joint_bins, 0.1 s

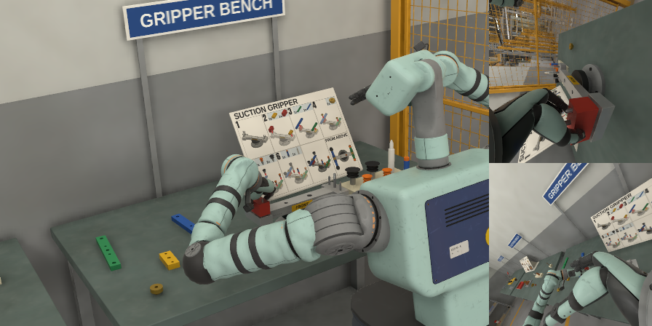R joints 66 80 -8 133 -88 57 -78, 366 -84 411, -19 97 -12, 93 14 -34, 81, tips 13 -10 103, 18 89 104, 3 89 105. L joints 54 52 -29 110 89 -71 -30, 568 130 116, 62 -2 -78, 0 100 -2, 16, tips 12 -20 104, 13 -59 105, 5 -38 53. Torso joints 204. Base. Camera -845 922 845, 82 -44 -36, -50 -87 -7

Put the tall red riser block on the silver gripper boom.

128 128 128 128 128 128 128 255 128 128 128 128 128 128 128 128 128 127 128 128 128 127 129 127 2 128 128 128 128 128 128 128 128 128 128 128 128 128
